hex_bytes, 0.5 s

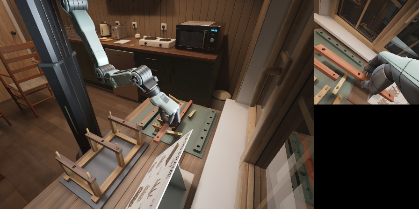R 49 488 548, 0 100 0, 88 0 -47, 16, tips 20 38 148, 31 73 150, 8 73 150, -13 46 71. Base. Camera 594, -1 57 82, 100 2 0

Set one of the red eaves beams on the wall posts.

2F95C965080C80981AFE4800800800800800800800800800800800800800800800
